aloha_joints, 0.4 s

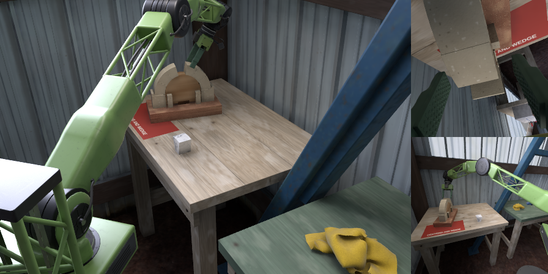R joints 4 61 46 26 92 53, 1076 40 226, -26 45 -85, -87 -50 0, 71. Torso joints 642. Base. Camera -512 -571 815, 82 29 -49, 31 -95 -4
[0.064, 1.061, 0.796, 0.450, 1.603, 0.927, 0.68, 0.642, 0.000, 0.000, 0.000]

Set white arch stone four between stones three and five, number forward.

[0.071, 0.917, 1.037, 0.420, 1.403, 1.021, 0.68, 0.642, 0.000, 0.000, 0.000]
